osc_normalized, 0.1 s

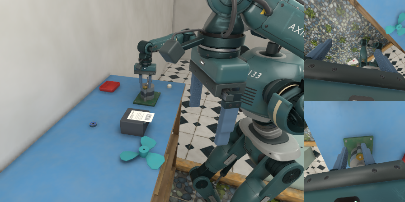R 435 -366 134, 0 0 -100, 95 -31 0, 35. L 441 370 415, 0 0 -100, 0 -100 0, 110. Base. Camera 605 673 635, -17 -85 -49, -98 19 1

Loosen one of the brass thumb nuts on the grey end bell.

[-0.011, -0.074, 0.000, 0.004, -0.002, -0.158, 0.35, 0.000, 0.000, 0.000, 0.000, 0.000, 0.000, -1.00, 0.000, 0.000, 0.000]
